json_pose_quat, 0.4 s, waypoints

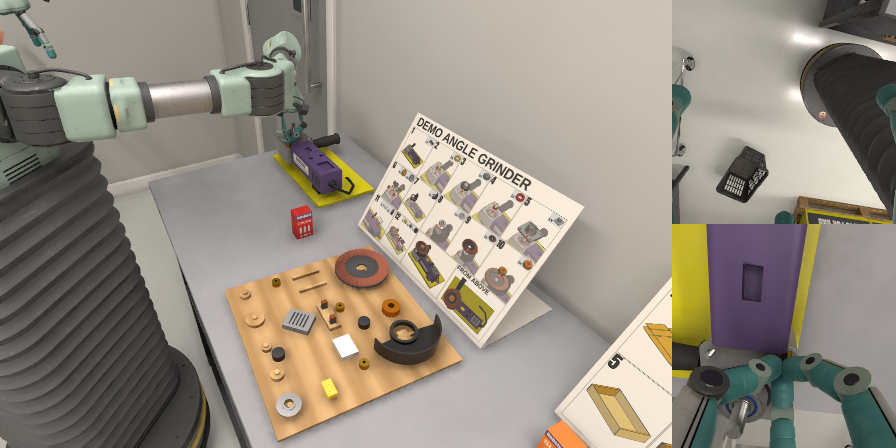R 575 -401 105, 1 0 -100, -42 91 0, 2, tips 0 -10 146, 7 3 145, -10 4 147. L 391 227 338, 0 0 -100, 0 -100 0, 142, tips 0 82 147, 71 -41 147, -71 -41 147. Base. Camera -449 -882 663, 75 25 -61, 32 -95 0
{"right": {"position": [0.575, -0.401, 0.105], "rotation": [0.006, -0.215, 0.977, -0.001], "gripper": 0.002, "thumb": [0.000, -0.010, 0.146], "index": [0.007, 0.003, 0.145], "middle": [-0.010, 0.004, 0.147]}, "left": {"position": [0.391, 0.227, 0.338], "rotation": [0.001, 1.000, 0.000, -0.001], "gripper": 0.142, "thumb": [0.000, 0.082, 0.147], "index": [0.071, -0.041, 0.147], "middle": [-0.071, -0.041, 0.147]}, "base": [0.000, 0.000, 0.000]}

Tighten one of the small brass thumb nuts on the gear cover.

{"right": {"position": [0.571, -0.400, 0.096], "rotation": [-0.001, 0.239, 0.971, 0.001], "gripper": 0.012, "index": [0.013, 0.019, 0.151], "middle": [-0.008, 0.006, 0.147]}}
